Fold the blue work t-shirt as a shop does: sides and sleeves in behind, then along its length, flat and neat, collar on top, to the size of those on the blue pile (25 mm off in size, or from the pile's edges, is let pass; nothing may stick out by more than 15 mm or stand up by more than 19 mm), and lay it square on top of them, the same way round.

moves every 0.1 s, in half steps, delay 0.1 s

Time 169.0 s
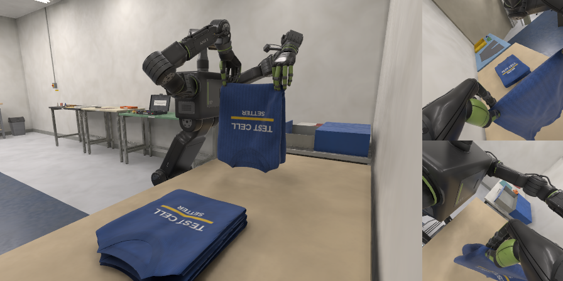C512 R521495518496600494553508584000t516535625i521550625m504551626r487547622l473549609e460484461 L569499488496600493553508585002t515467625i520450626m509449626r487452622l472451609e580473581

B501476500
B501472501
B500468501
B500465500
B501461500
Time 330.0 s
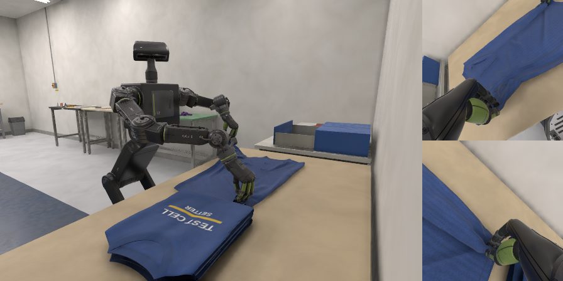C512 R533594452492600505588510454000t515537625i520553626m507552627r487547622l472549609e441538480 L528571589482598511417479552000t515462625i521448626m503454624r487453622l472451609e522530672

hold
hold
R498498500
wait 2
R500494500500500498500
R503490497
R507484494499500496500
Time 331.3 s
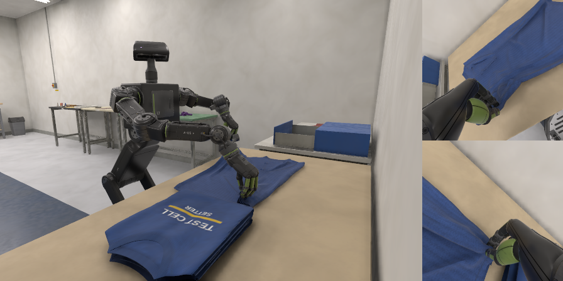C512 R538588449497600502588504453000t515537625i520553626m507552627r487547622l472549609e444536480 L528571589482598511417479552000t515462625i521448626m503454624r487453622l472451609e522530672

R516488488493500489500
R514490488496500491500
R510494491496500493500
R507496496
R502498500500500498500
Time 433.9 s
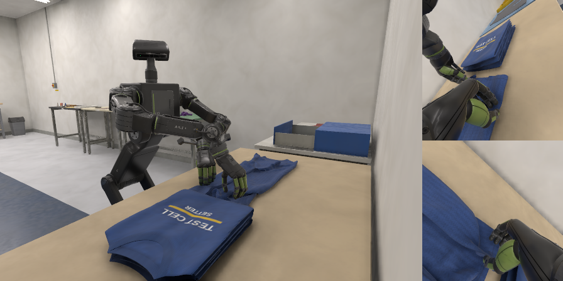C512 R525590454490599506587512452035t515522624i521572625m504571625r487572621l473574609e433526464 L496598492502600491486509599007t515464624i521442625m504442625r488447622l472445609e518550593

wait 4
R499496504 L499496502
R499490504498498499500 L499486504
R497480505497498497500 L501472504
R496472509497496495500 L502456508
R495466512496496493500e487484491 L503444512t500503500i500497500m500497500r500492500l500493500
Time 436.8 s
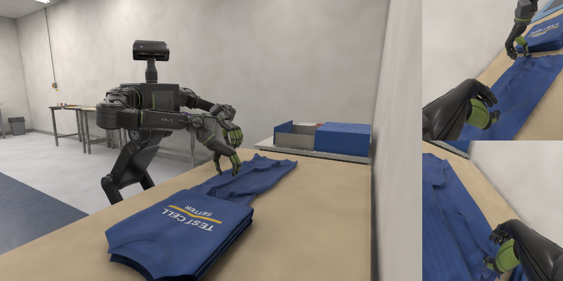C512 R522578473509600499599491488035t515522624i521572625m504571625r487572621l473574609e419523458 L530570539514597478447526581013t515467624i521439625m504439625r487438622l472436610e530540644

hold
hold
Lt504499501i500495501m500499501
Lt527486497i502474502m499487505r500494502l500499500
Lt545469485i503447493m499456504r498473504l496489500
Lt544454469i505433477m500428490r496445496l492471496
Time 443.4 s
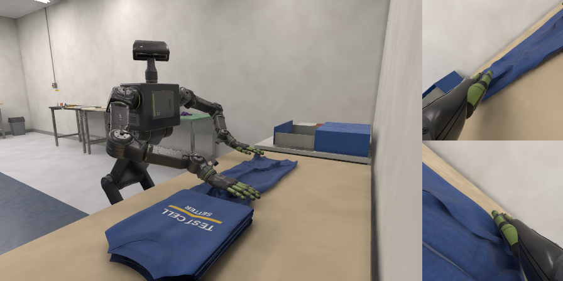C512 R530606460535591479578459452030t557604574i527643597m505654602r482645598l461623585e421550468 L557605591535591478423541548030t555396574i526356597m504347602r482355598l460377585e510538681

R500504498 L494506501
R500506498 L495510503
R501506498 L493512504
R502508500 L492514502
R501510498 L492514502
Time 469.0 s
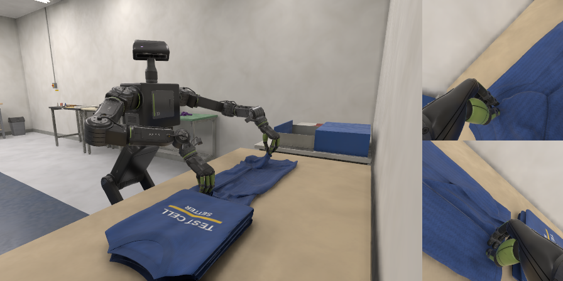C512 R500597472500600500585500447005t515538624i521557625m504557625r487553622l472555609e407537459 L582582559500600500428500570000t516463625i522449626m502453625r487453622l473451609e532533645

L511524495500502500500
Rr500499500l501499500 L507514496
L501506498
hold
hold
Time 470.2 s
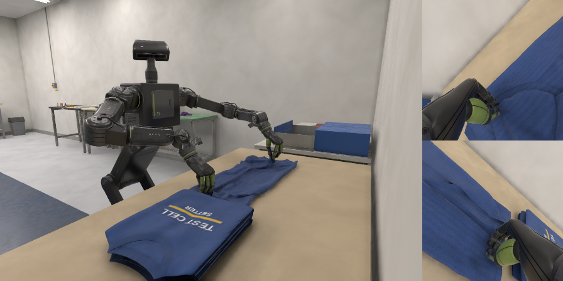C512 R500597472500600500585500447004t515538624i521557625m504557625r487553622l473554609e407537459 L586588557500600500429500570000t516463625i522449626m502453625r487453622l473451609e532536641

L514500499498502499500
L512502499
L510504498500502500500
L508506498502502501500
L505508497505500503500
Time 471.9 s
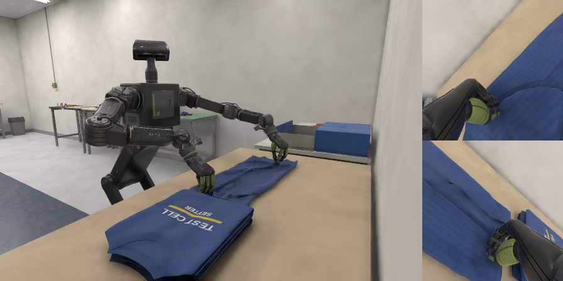C512 R500597472500600500585500447004t515538624i521557625m504557625r487553622l473554609e407537459 L591592556497600503431496572000t516463625i522449626m502453625r487453622l473451609e532536636

L489478507489500488500
L487476507484500485500
L485476508482500484500
L485484508484500483500
L489488507484500483500
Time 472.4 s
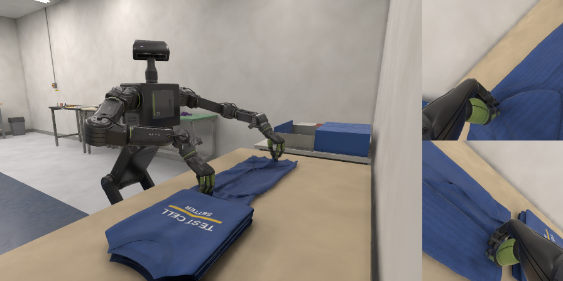C512 R500597472500600500585500447004t515538624i521557625m504557625r487553622l473554609e407537459 L589586557510599490431515571000t516463625i522448626m502453625r487453622l473451609e530537648

L493494504482500484500
L495500503479500483500
L495504503479500481500
L492506502479500481500
L495508503481500480500
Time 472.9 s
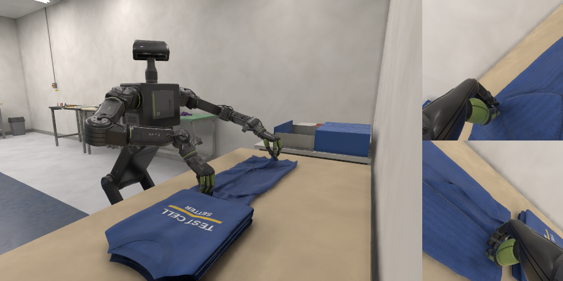C512 R500597472500600500585500447004t515538624i521557625m504557625r487553622l473554609e407537459 L588586558527592472436539566000t516463625i522448626m502453625r487453622l473451609e524544656

L495512503484500483500
L494514501486500487500
L495516503491500490500
L493518504494500493500
L493516504495500495500
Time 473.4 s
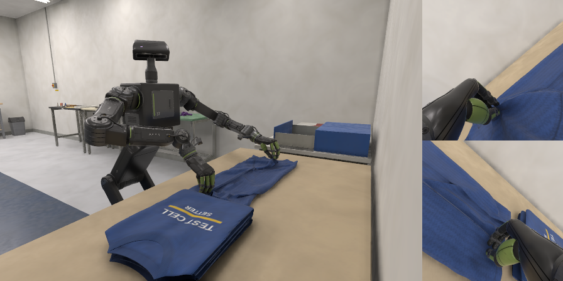C512 R500597472500600500585500447004t515538624i521557625m504557625r487553622l473554609e407537459 L587590558538584461442554560000t516462625i522448626m502453625r487453622l473451609e517555658

L493512504495500497500
L495508503497500497500
hold
hold
hold
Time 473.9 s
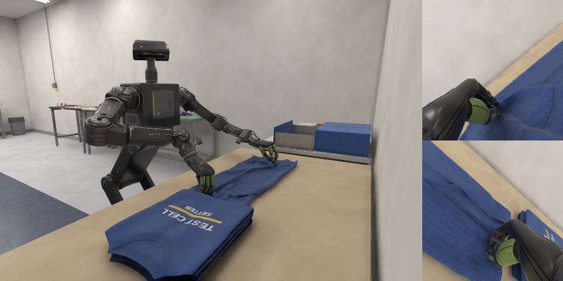C512 R500597472500600500585500447004t515538624i521557625m504557625r487553622l473554609e407537459 L587593559540582459443557559000t516462625i522448626m502453625r487453622l473451609e515558658

L498498500
L500500498503500503500t503469485i497519491m502505496r500498500l499498500
L502502493508500508500t500487494i499504498m501494499r500493500l498491501
L508502492511500512500t499509499i499487500m500480501r498476502l498481501
L508502492514500515500t498518500i499482500m501479501r499480501l500480500e541450484
Re504494499 L508500492516500517500t499521501i498482499m502483500r501488499l502485499
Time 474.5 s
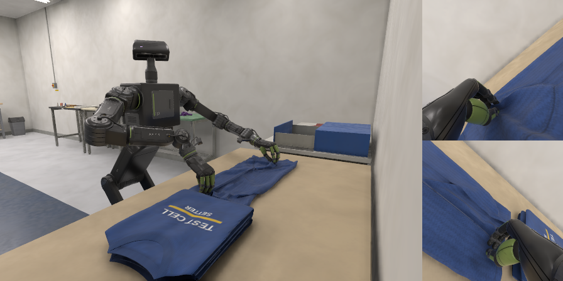C512 R500597472500600500585500447004t515538624i521557625m504557625r487553622l473554609e407537459 L587594558535586463440551562002t516461623i522444626m503444625r487444622l471442610e519554656

L510498491518500516500t500512501i499489499r501493498
L510498489516500515500t500504500i500497499m501497500r501495499l501496499
L508498490514500513500m500499500l500498500
L508492492513500511500
L506486492510500508500
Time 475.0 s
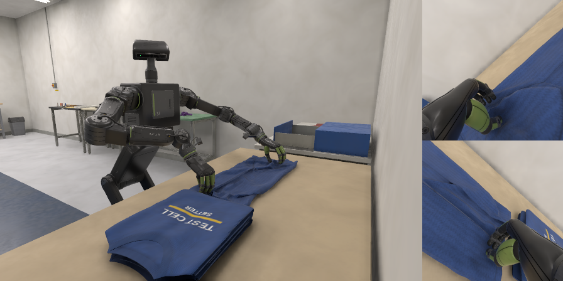C512 R500597472500600500585500447004t515538624i521557625m504557625r487553622l473554609e407536459 L590595555521595478434531568037t515479624i521428625m504428625r488427621l472426609e528540648

L503484495505500505500
hold
Lt500499500
hold
hold
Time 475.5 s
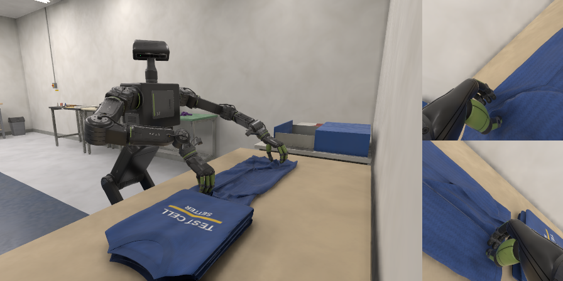C512 R500597472500600500585500447004t515538624i521557625m504557625r487553622l473554609e407536459 L591593554518597481433526569036t515479624i521428625m504427625r488427621l472425609e530539646

R498488500500500498500 L498488500
R498474500497500497500 L498476500500498500500
R499458502497500495500 L498464499500496500500
R497452503496500493500t500496500i500502500m500504500r500507499l500507500 L496460499500496500500
R497460503494500491500l499508500 L492466500500496498500
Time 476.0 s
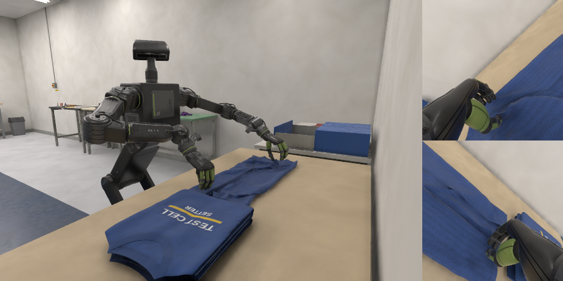C512 R500591472503600498585496447006t515537624i521559625m504557625r487553622l473555609e406535458 L591587554518597482431526568036t515478624i521428625m504427625r488427621l472425609e530537647

R497472503493500487500i500501500r500507500l500506500 L487476499498494499500
R491484506493500487500l500503500 L479484499497492497500
R488490511493500487500 L471488499497492495500
R485490514493500487500 L458490498497494497500
R482492517493500487500 L448492499497494497500
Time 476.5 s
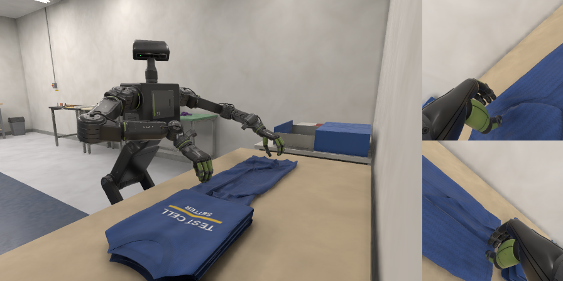C512 R499585474514599491584483448012t515534624i521560625m504560625r487561622l472563609e401534458 L585582554522596481428530563036t515478624i521428625m504427625r488427621l472425609e529538650

R479492522493500487500 L438492499497492495500
R475494525493500487500 L427492498495492495500e489514515
R472496528493500489500 L419494498495494497500e490514511
R470498530493500489500 L413496497497494497500e489520507
R472498530493500489500 L417496498497494497500e490522500
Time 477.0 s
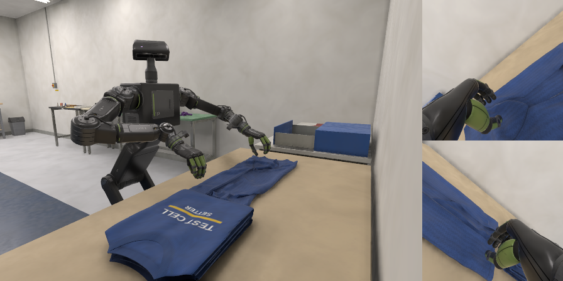C512 R493584480525595484581470450012t515534624i521560625m504561625r487561622l472563609e396536459 L567581553527594479426535557036t515478624i521428625m504427625r488427621l472425609e526542654

R475498525494500491500 L425498498497494497500e493520496
R480498519496500493500 L442500498
R485498516497500495500 L456500499500498500500
R492498510 L477498499500498500500
Re503494497 L492498502
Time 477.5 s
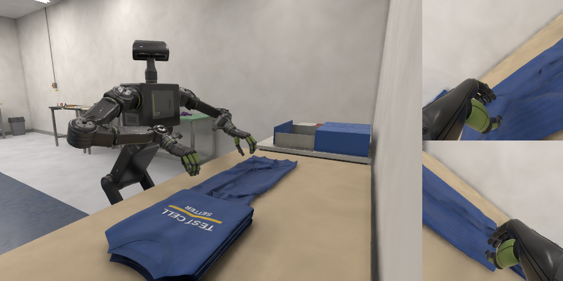C512 R488583485532592480578462451012t515534624i521560625m504561625r487561622l472563609e392539460 L550581552531593478424538553036t515478624i521428625m504427625r488427621l472425609e524547653

hold
hold
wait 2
Lt504498500i500496500m500499500
Lt529484498i501480500m499487503r500495501l500499500
Lt548464485i503455491m499465502r498478502l497492499
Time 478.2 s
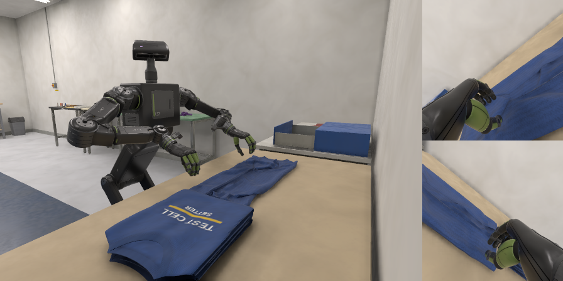C512 R488583485532593480579462451012t515534624i521560625m504561625r487561622l472563609e392538459 L550581552531593479424537553036t518477624i521425625m504427625r488427621l472425609e524547653

Lt546446468i505442478m500435487r497457496l494479495
Lt519439457i504455476m501438477r496445483l490464486
Lt492449461i502478485m501460477r497457480l492465482
Lt485471478i501491492
Lt490489491i501494494m500494494r499490491l498491492
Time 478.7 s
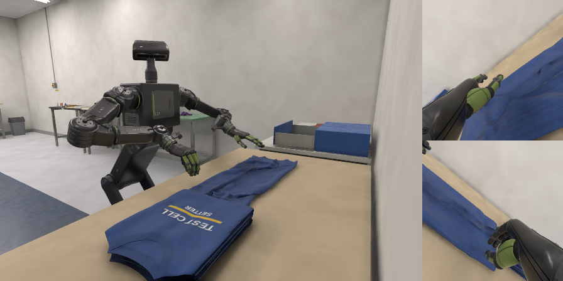C512 R488583485532593480579462451012t515534624i521560625m504561625r487561622l472563609e392538459 L550581552531593479424537553030t564402577i526361602m504351606r483364607l462385594e524547653

Lt495497499r499493493l499497496
Rt504501500i500505501m500501501 Li500498497m500498498l499498497
Rt527513497i502526502m500513505r500506502l500501500 Li500498497r500497497l499496496
Rt545530485i504554493m499544505r499521504l496512501 Lt499500501i500499499
Rt544546469i505568477m500571491r496559495l491530496 Li500501500
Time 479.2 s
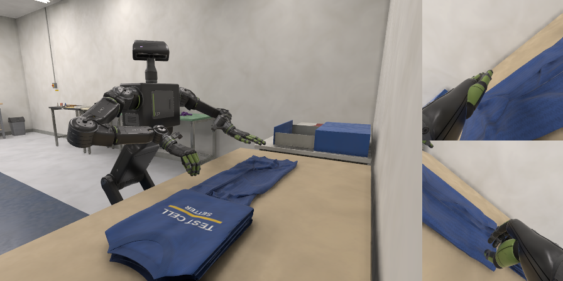C512 R488584485532593480579462451018t532540624i522577627m504569629r487564623l472563609e392538459 L550581552531593479424537553029t556396574i527356596m504347602r482355598l460378586e524547653

Rt520552458i504552474m501573473r496572478l487545487 Li500501501l500499499
Rt496543464i502526482m501547474l489544477 Lt501501500l500499498
Rt490524479i500509492r499522485l495528481
Rt491510492i500506494m500507493r500508492l501513489 Lt500501500
Rt495503499i500504495r500506494l502506495 Lt499500500l500499499
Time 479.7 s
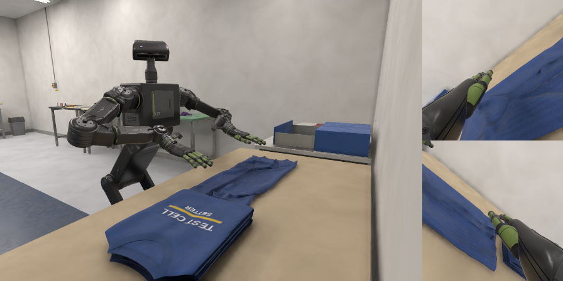C512 R488583485532593480579462451029t560602575i526640601m504652604r483640603l458619589e392538459 L550581552531593479424537553030t556396574i527356596m504347602r482355598l460378586e524547653

R497502503m500502497 L494502501t500499500
R493510504t498501500m500500499 L484510502t499499500
R489518507r500501498 L474520504498500499500t500499500l499499498
R488526509500500498500r500501498 L464528505497498497500
R484534512499500496500 L454538505
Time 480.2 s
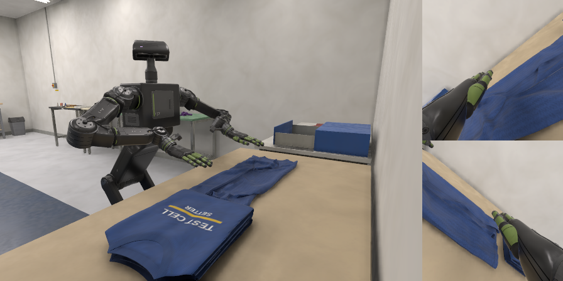C512 R487586486532593480579462451030t556604575i527643597m504653602r483645598l460623585e392539460 L548583553531593478424538553029t555396574i527356596m504347602r482355598l460377585e523549654

R481542515497500497500r500501498 L446548507499496496500l500499499
R477546516497500497500t501500500 L440552509497496497500t500500501
R477546516 L438552507497496497500t499500500l500498498e472538497
R479544516499500496500t499500500 L444548506t501500500l500498498
R483538513t497501500 L452542506500498498500
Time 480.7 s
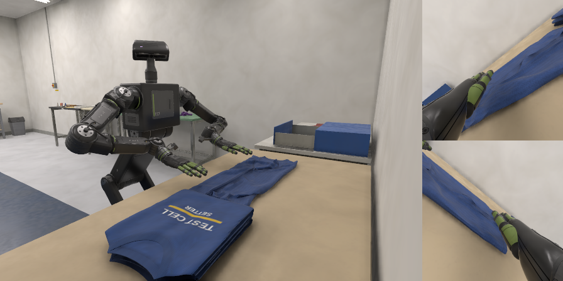C512 R481599490535591478577459452030t557603575i527643597m504653602r483642601l460623585e389546463 L532598555535591477424542549030t557396574i527356596m504347602r482355598l460377585e514561653

R486530510498500499500 L463534507500498498500t501500500
R490522509t499501500 L470524505498498499500
R493522506t501500500 L482524502t499500500l500501501
R495528503e505510505 L490534502t501500500
R497534503t499500500e505512505 L495538503t499500500l500501501
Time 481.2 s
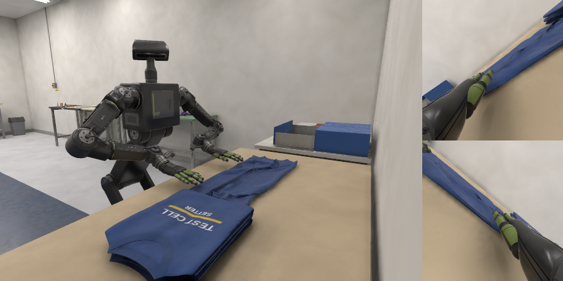C512 R479607492536590477577457452029t555604575i527643597m504653602r483642601l460623585e388550465 L524607556537590477423543547030t556396574i527356596m504347602r482355598l460376584e509567652

R497530503t500500499e503512505 L497534503
R497526503t501500500 L497526503
R497518503 L497518503
R497512503500500500500 L499512502
Rr499502496
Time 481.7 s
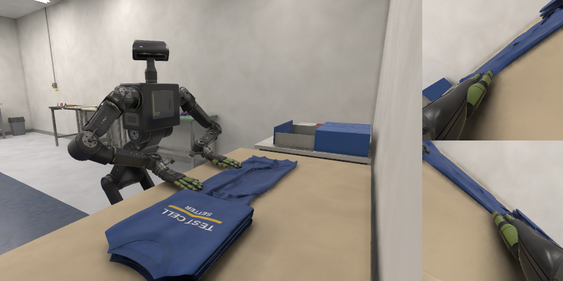C512 R478614492537590476576456453030t556604574i526644596m504654601r483645598l460623585e389553467 L523615556537590477423543548030t556396574i527356596m504347602r482355598l460377585e507569652

R498498500 L500494500
R498484500m500499502r499502497 L500478500e510492500
R499470502i500499501r499502496 L500466502e515488500
R500460500r500502497 L500460502e513488501
R510460514r500501498 L510458514
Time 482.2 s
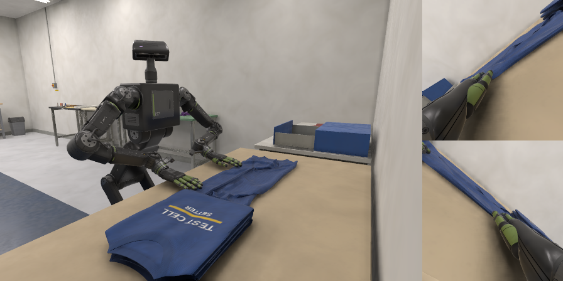C512 R478610492537590477577457452029t556604574i526643597m504653602r482645598l460623585e388551465 L523610556536590477423543548030t556396574i527356596m504347602r483355597l460377585e510567652

R529462540m500500499 L528460536
R540472560 L542472553
R543486564r500502497e564542523 L546488559
R542500562e567542529 L546500559
R542510562e563544538 L545510557
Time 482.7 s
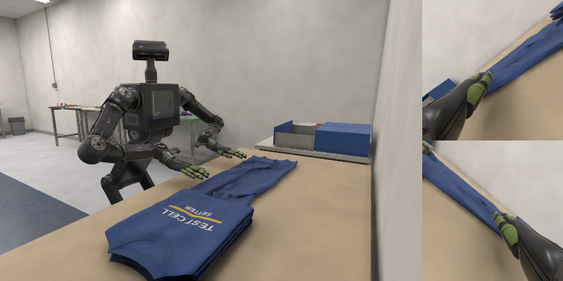C512 R486604503536590477577457452029t556604574i526643597m504653602r482643600l460623585e398557469 L531604566536590477423543548030t556396574i527356596m504347602r483355597l460377585e512558663

R529520549r500502497e544536534 L531522544
R510530524e517522520 L512532522
R497536505 L496538507
R494532500 L492532500
R494526501 L492524500
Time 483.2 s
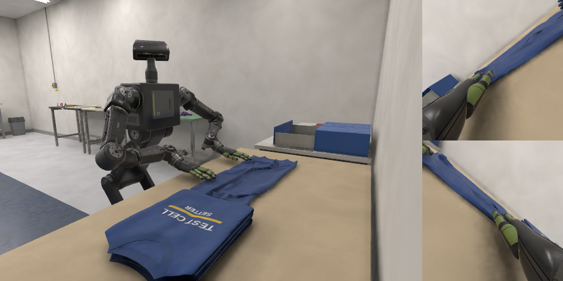C512 R492611513536590477577457452029t556604574i526643597m504653602r483642601l460623585e407566476 L537611575536590477423543548030t556396574i527356596m504347602r482355597l460377585e510553670

R496518501 L494518501
R496514501r500503496 L497512503
Rr499503496 L498506500
R498498500m500500501 L500494500
R498484500m500499502r499502497l500500499 L500480500i500501501
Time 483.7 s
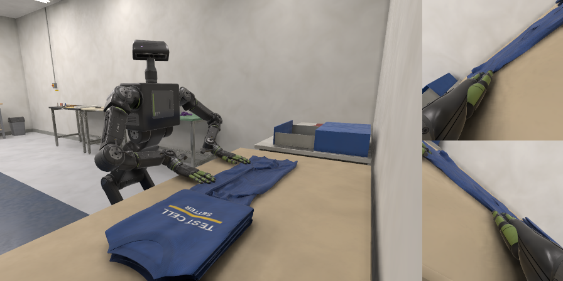C512 R491614513537590476576456453030t556604574i526644596m504654600r482645597l460623585e406567477 L537615576537590477423543547030t556396574i527356596m504346601r483354597l460377585e509555670

R498470500r500502496 L500466500
R500460500r500502497l500500499e507486488 L500458500e514478505
R509460512r500501498l500499501 L507458513
R530464536 L524462537
R543472555r500501498l500502497 L536472555
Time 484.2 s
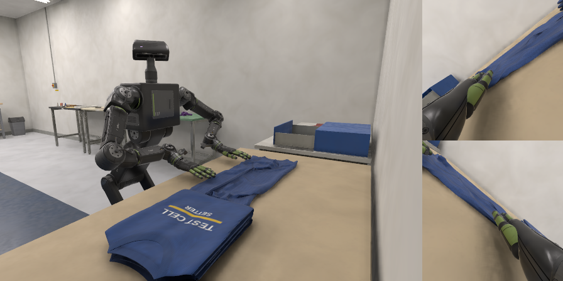C512 R492607514536590477577457452029t556604574i526643597m504653602r482644599l460621588e409565476 L537607577537590477423543547029t556396574i527357597m504347602r483355597l460377585e511550672

R546488561e565524546 L540488560
R548500560e564522548 L538502561
R546510559e556522552 L537510559
R532520546r500503497 L528520545
R512530522 L509532520
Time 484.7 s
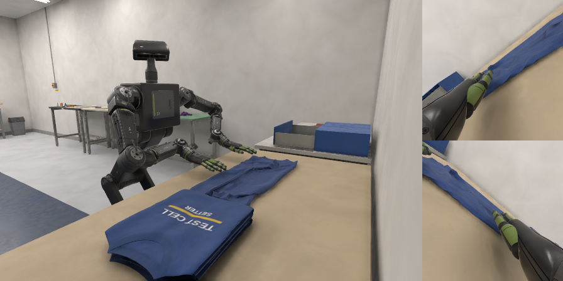C512 R505605530536590477577457452029t556604574i526643597m504653602r483642601l461620589e425572488 L548605593536590477423543547029t556396574i527357597m504347602r483355597l460377585e508536683

R497534505r500503496 L497536505
R494530500r500502497 L492532500
R494526500r500501499 L494526501502500500500
R496520501r500499500 L496518501
R496512501l499503496 L496510501
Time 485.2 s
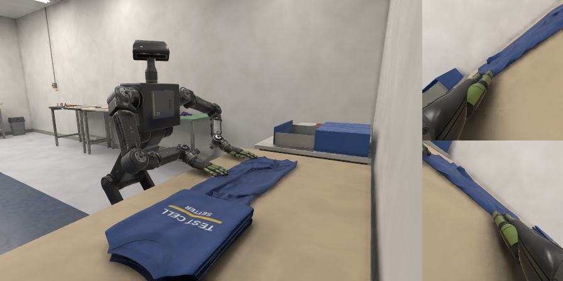C512 R506613533536590477577457452029t556604574i526643597m504653602r482646596l461621588e425575493 L549614596537590477423543548030t556396574i527357597m504347602r482355597l460377585e507539683

Rm500499501r500499501l499500500
R498498499l499502496 L498494499
R498484499r500499502l499500498e507492494 L498480499
R498470499i501499502r500498502l499501497e510490491 L500468500
R500462498r500499501l500500499e508490492 L500458500
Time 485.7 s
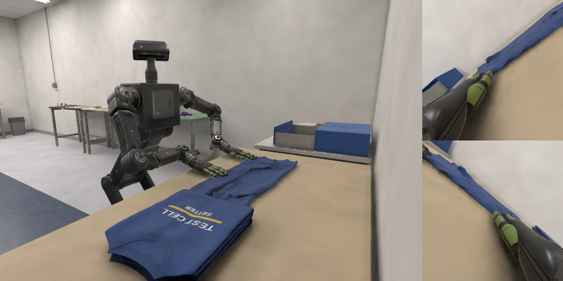C512 R506612533537590477576457452030t556604574i526643596m504653602r483645597l460621588e426574492 L549612596537590477423543548030t556396574i527357597m504347602r483355597l460377585e507538683

R500446500l500502497e511490493 L498444499
R500424500r500501499e518484491 L500420498
R498430500i499500500e518486491 L498430499
R498464499 L498464500
hold
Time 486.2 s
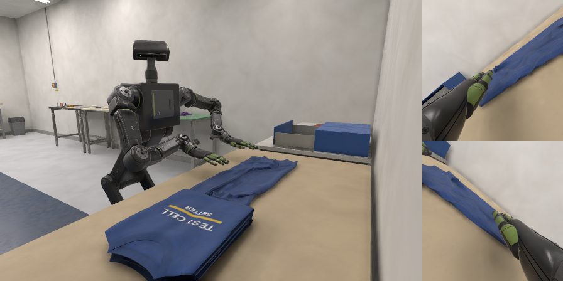C512 R506598533536590477577457452029t556604574i527643597m504653602r483645597l461620589e429571490 L549598596536590477423543548030t556396574i527357597m504347602r483355598l460377585e507530687

hold
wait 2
L498498499
L497498497
hold
hold
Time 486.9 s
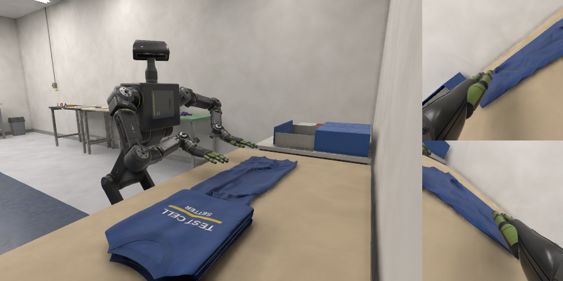C512 R506597533536590477577457452029t556604574i526643597m504653602r483645597l461620588e429571490 L549597596536590477423543548030t556396574i527357597m504347602r483355598l460377585e507529687

R498498499
hold
R499498496 L500498498
R505498488 L505498488
R511498477 L515498478
R518498465 L525498467
R526500454 L531498457
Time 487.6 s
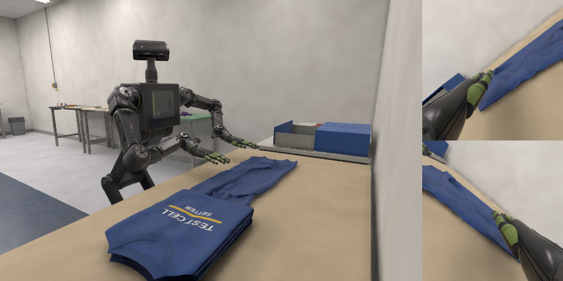C512 R509597528536590477577457452029t556604574i526643597m504653602r483645597l461620588e428570488 L552597591536590477423543548030t556396574i527357597m504347602r483355598l460377585e509533684

R533500442e496476468 L536498448
R539498433500500498500e498472466 L541496442
R541498432e497472470 L539496443e530526453
R539498435 L534496448
R539496435 L528498454
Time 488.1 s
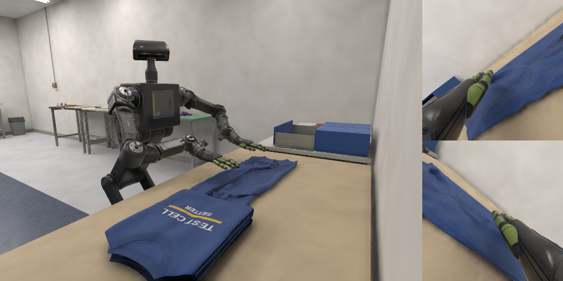C512 R519597513536590477577457452029t556604574i526643597m504653602r483645597l461620588e427564481 L562597578536590477423543548030t556396574i527357597m504347602r483355598l460377585e515540675

R539498435 L524500455
R539502435e504478483 L522500457
R541508434e507480486 L519506460
R542512436e508484492 L516512463
R540516438e512490497 L513518468
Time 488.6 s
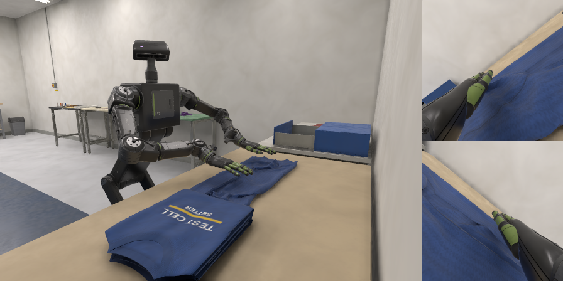C512 R532599493536590477577457452029t556604574i526643597m504653602r483645597l461620588e428558476 L570599565536590477423543548030t556396574i527357597m504347602r483355598l460377585e520547662

R536518446e513492501 L508518473
R528516456 L505514478
R522510466 L502510485
R515512476 L501512489
R509528485 L504528491
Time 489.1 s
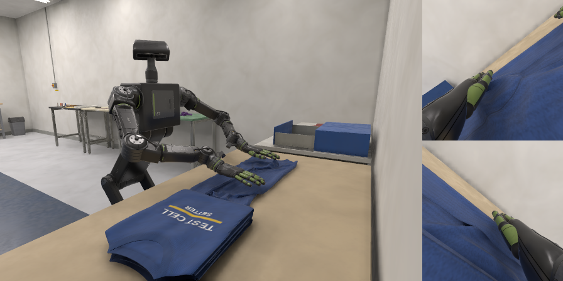C512 R540604481536590477577457452029t556604574i526643597m504653602r483645597l461620588e431556477 L572604560536590477423543548030t556396574i527357597m504347602r483355598l460377585e521551656

R505544495 L508544492
R502542500 L511542493
R501532498 L511530493e500512482
R501522498 L507522494
R500516498 L503514497
